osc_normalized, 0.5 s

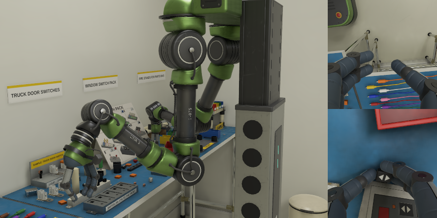R 576 -498 10, 0 6 -100, -34 94 5, 13, tips 0 -17 145, 12 6 146, -12 20 146. L 277 494 151, 0 0 -100, 21 98 0, 26, tips 0 22 146, 12 -21 147, -12 -21 146. Base. Camera -382 1245 545, 45 -88 -16, -89 -46 -1

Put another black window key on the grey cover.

[-0.092, 0.112, 0.205, 0.000, 0.000, 0.000, 1.00, 0.000, 0.030, -0.007, 0.000, -0.019, -0.007, 0.000, -0.035, -0.010, 0.000, 0.000, 0.000, 0.000, 0.000, 0.000, 0.58, 0.000, 0.000, 0.000, 0.000, 0.000, 0.000, 0.000, 0.000, 0.000, 0.000, 0.000, 0.000]
